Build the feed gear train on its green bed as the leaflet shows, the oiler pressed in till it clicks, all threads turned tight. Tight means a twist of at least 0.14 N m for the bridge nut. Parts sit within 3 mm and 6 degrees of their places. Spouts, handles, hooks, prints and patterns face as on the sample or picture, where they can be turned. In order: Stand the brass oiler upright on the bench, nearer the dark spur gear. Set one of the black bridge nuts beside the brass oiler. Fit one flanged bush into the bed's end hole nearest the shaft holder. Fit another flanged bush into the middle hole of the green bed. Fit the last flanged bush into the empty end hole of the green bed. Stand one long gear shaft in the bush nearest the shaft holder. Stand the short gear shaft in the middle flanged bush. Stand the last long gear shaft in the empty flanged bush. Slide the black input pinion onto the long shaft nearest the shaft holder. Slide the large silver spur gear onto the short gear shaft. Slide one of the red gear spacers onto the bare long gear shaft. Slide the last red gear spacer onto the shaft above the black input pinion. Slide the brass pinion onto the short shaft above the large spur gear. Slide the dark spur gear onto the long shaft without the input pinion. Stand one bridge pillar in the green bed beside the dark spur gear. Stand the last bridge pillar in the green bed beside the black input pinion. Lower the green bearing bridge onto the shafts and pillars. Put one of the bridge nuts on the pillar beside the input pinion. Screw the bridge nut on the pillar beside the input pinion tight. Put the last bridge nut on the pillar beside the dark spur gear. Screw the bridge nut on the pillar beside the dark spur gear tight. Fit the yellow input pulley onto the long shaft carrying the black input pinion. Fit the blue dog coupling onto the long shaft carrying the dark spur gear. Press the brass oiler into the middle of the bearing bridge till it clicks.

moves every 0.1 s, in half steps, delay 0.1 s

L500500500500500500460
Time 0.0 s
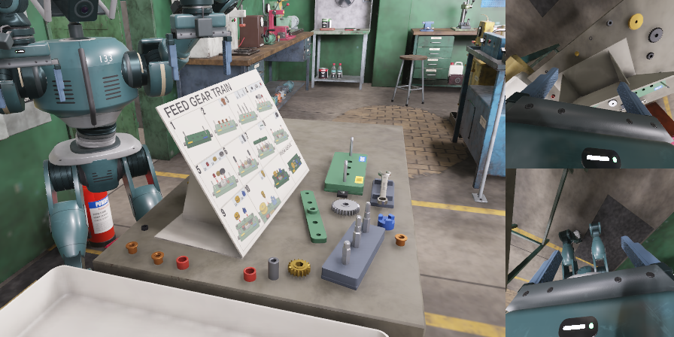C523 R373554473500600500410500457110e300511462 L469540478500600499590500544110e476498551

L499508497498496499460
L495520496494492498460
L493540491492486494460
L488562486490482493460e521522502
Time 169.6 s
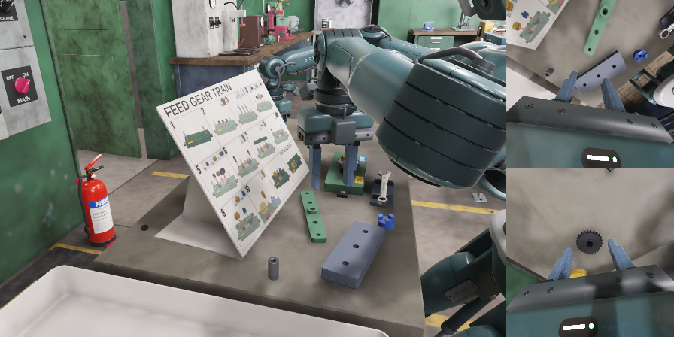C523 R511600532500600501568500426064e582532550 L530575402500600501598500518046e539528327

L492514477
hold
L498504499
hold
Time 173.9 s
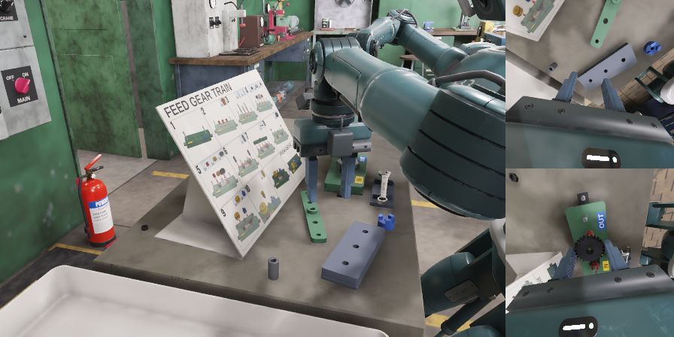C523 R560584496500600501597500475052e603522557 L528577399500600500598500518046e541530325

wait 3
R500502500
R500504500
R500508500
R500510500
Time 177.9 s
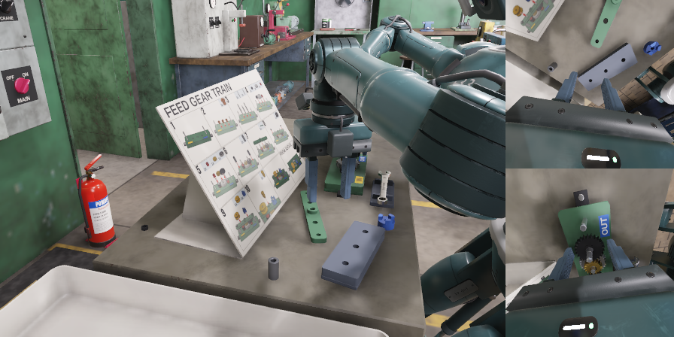C523 R560595496500600501597500475062e600526558 L528577399500600500598500518046e541530325

R489440515497508501500
R477448534495512502500
R460466553493514501500
R440486566492514503500e521514511
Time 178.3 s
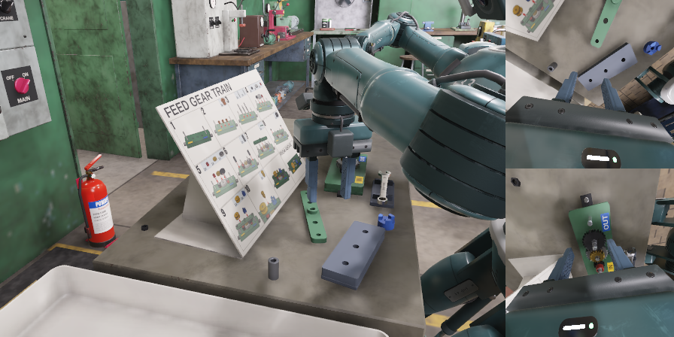C523 R556583501498600498595501469062e607525560 L529577399500600500598500518046e541530325

R425502568492516503500e505510504
R412508563492518503500
R405508555491518505500
R399508548491520507500
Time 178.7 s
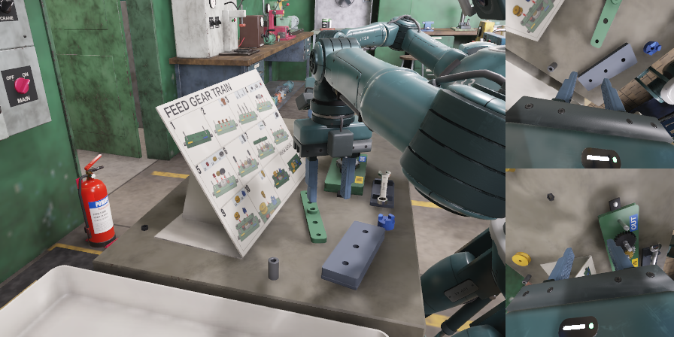C523 R540583515496600492590500457062e605527560 L529577399500600500598500518046e541530325

R400510542491522507500
R396510536491522507500
R393508526491520507500e438500472
R391508512491520507500
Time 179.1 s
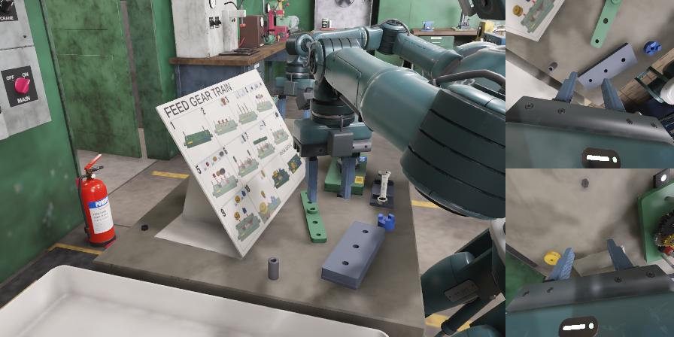C523 R519585524490599486583500444062e594529556 L529577399500600500598500518046e541530325

R391508495492522509500
R392510478492522509500
R394510464492520509500
R398510453492520508500
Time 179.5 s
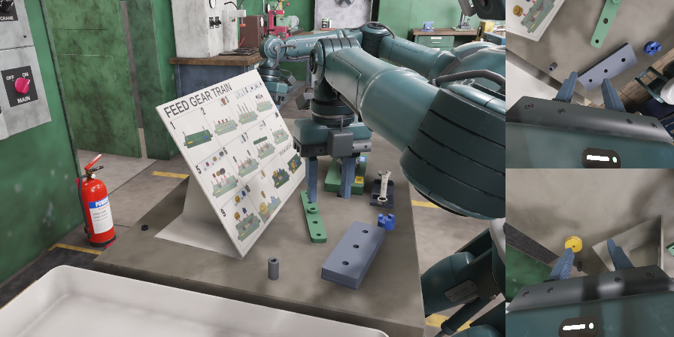C523 R497587523483597481574500432062e578532546 L529577399500600500598500518046e541530325

R401510447494518508500
R403512448494518508500
R410516451494516508500
R428520459495514507500
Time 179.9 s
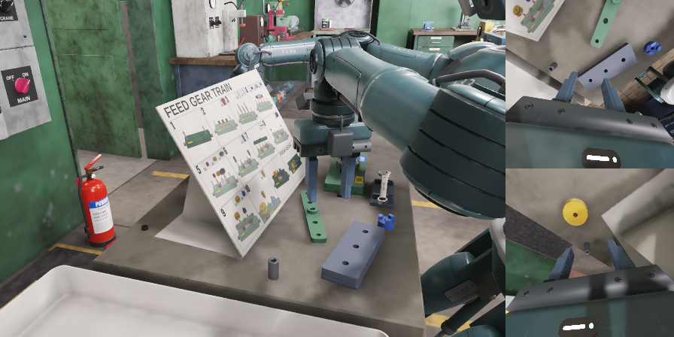C523 R477589514475595480564500423062e563536531 L529577399500600500598500518046e541530325

R450522470498512506500
R470520483498508506500
R486516492498506504500
R497512497
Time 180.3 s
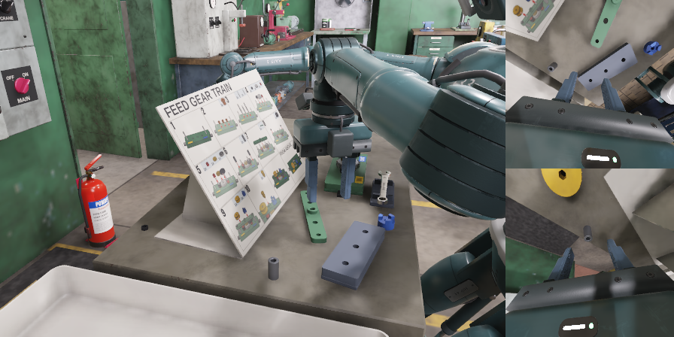C523 R467593509470593480558501419062e559540524 L528577399500600500598500518046e541530325

hold
R500504500
hold
hold
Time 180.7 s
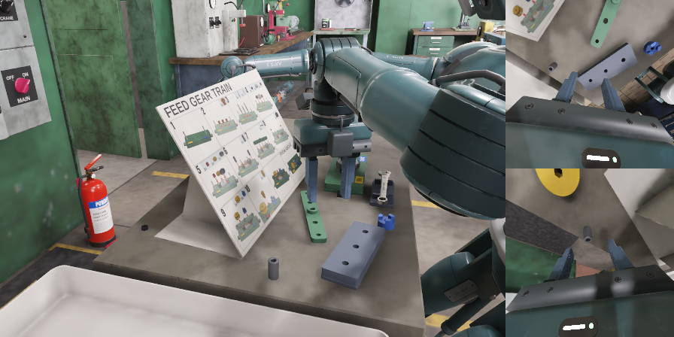C523 R467594509470593480557501418062e559540524 L529577399500600500598500518046e541530325

hold
R500512500500500500467
R500528500
R499538502
R497534501
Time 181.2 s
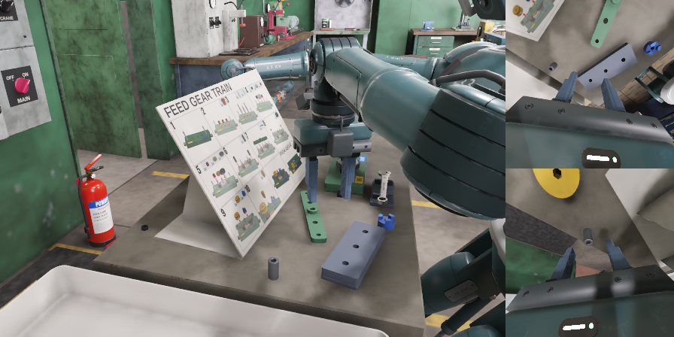C523 R467598509470593480557501418048e558543524 L528577399500600500598500518046e541530325

R500524500
R500512500
hold
R500502500
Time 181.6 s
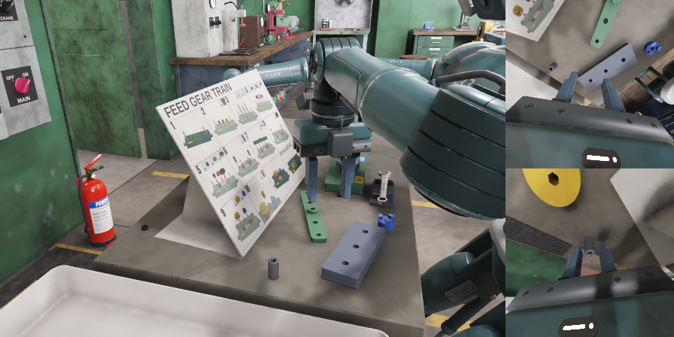C523 R467602509470593480557501418029e558545524 L529577399500600500598500518046e541530325

hold
hold
R500500500500500500471
hold
hold
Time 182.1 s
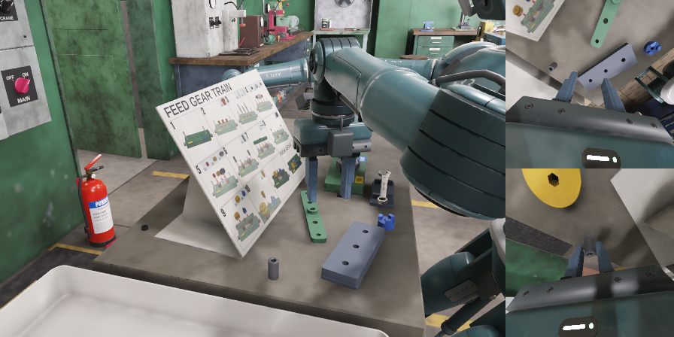C523 R467603509470593480557501418017e558545524 L528577399500600500598500518046e541530325

hold
R500498500
R506488502500498500500
R515474506500494500500
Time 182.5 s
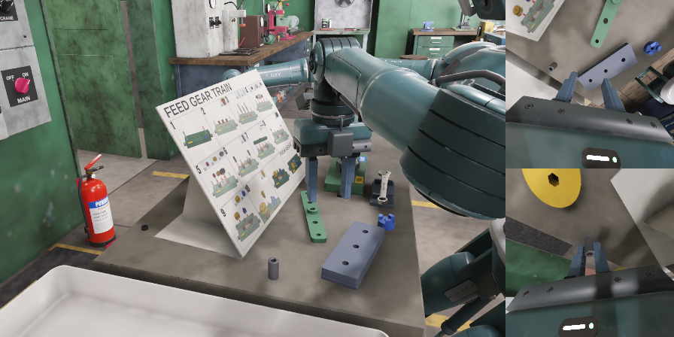C523 R467602509470593480558501419016e559544525 L528577399500600500598500518046e541530325

R539466521499490502500
R564464534499488502500
R587468546500486500500e573464590
R597474548499482497500e582468583
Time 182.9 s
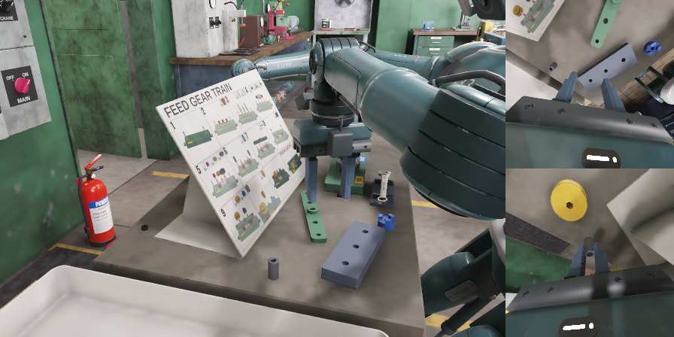C523 R479595515471593478564502423016e569538539 L528577399500600500598500518046e541530325

R602476547499480497500e585482577
R604478546499478497500e590492571
R605476538500478500500e589494562
R608478526500476500500e595492553
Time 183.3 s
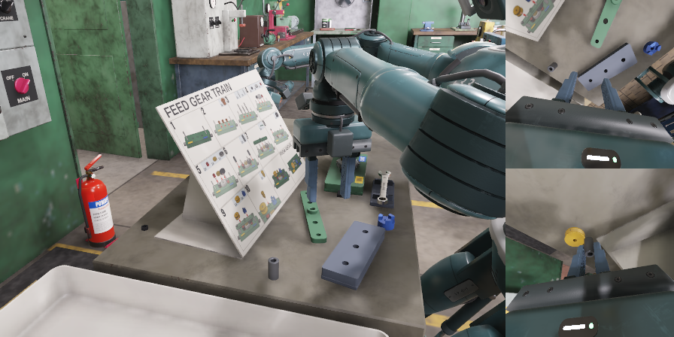C523 R501590524475593473575501434016e588535554 L528577399500600500598500518046e541530325

R609478509500476500500
R612478493499476497500
R610476475499476497500
R609478464501476498500
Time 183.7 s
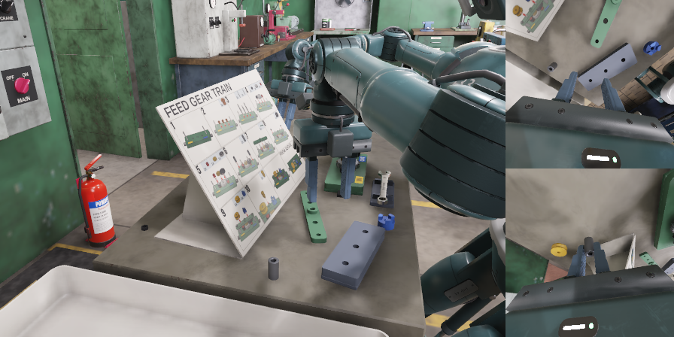C523 R524586523480593469585501447016e606535562 L528577399500600500598500518046e541530325

R607478458501476498500
R605478458499476497500
R605480458498478499500e566506508
R603482457498480499500
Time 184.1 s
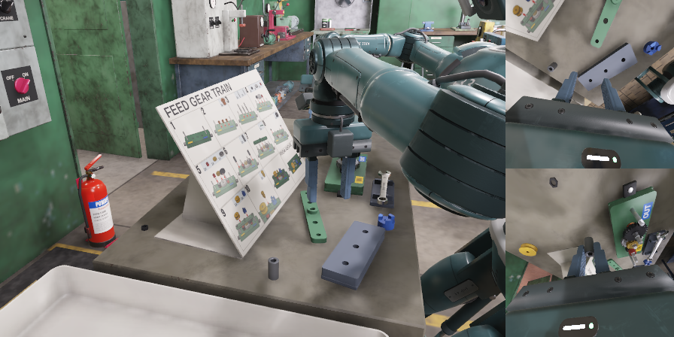C523 R545581514485593466592501462016e621537565 L528577399500600500598500518046e541530325

R597488461499482497500
R581498467501484498500
R553508477501488498500
R527514488498492499500
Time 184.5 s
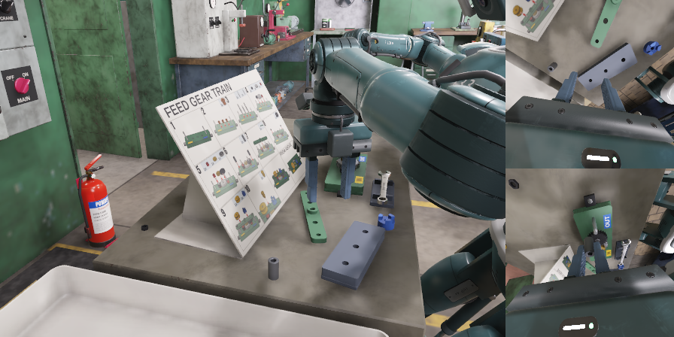C523 R562580507489593465596501472016e631540565 L529577399500600500598500518046e541530325

R510514496
R503510499500498500500
hold
hold
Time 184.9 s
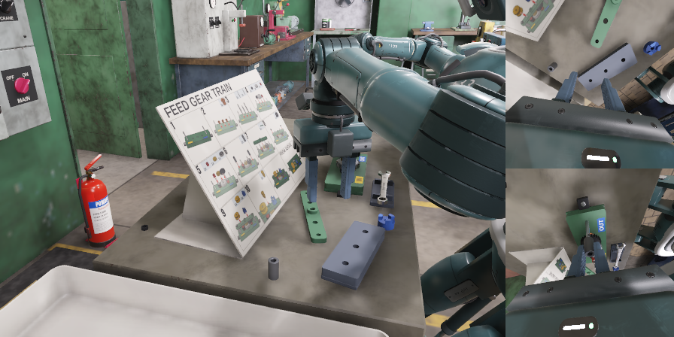C523 R563583506490593464597501475016e631541566 L529577399500600500598500518046e541530325

hold
R500504500
R500508500
R500512500
R500514500
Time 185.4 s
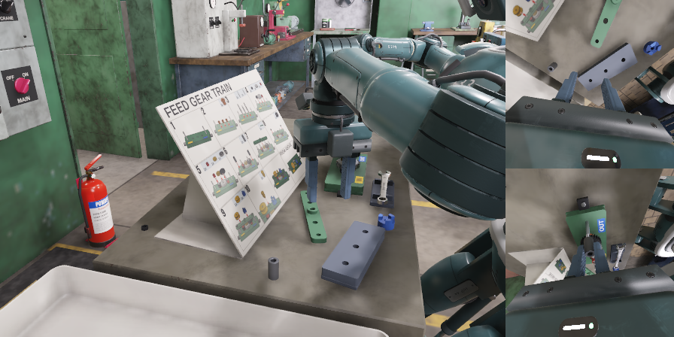C523 R563583506490593464597501475016e631541566 L528577399500600500598500518046e541530325

R500522500
R500530500
R500534500
R500536500
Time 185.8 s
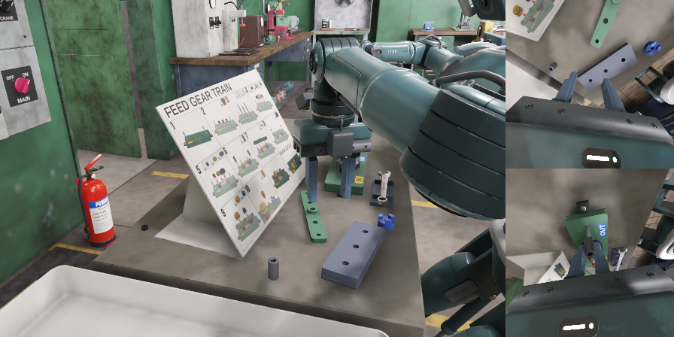C523 R563589506490593464597501475016e632543566 L528577399500600500598500518046e541530325

R500536500
R500534500
R500524500
R500516500
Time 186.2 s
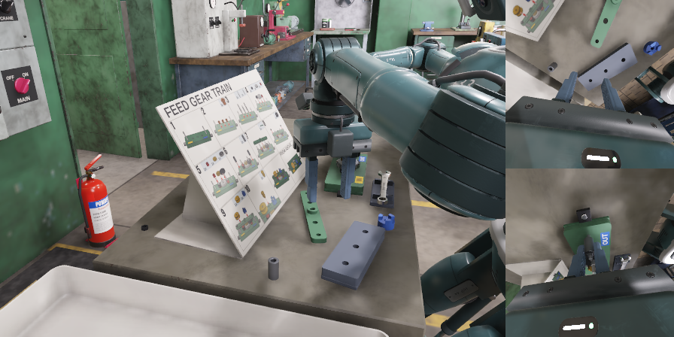C523 R563596506490593465597501475016e632544566 L529577399500600500598500518046e541530325

hold
R500504500
hold
hold
R500502500500500500510 L490506493500492500483
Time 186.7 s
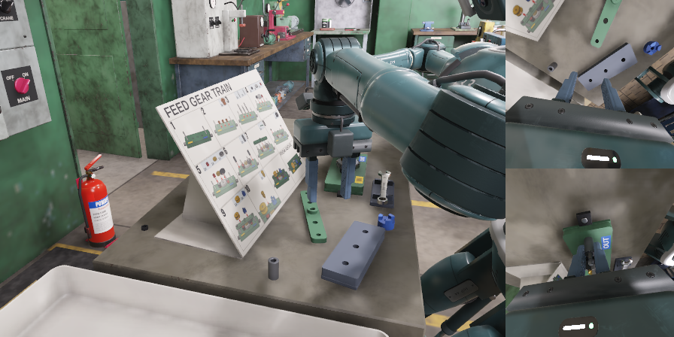C523 R563597506490593465597501475016e632544566 L529577399500600500598500518046e541530325

R500498500 L476512485500484500500
R500490500 L454524474500476500500
R500478500 L437532464500472500500
R501466503501502498500 L425542457500468500500
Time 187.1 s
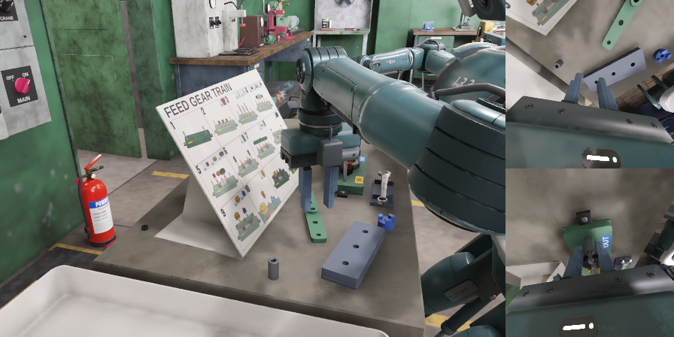C523 R563595506490593465597501475026e632544566 L520582394500600500595500533029e542534322

R500458511503508497500 L424546455500468500500
R499454534510516498500 L438544463499470502500
R498452562515524495500 L454540474499472502500
R498456586518530493500 L475530487499478502500
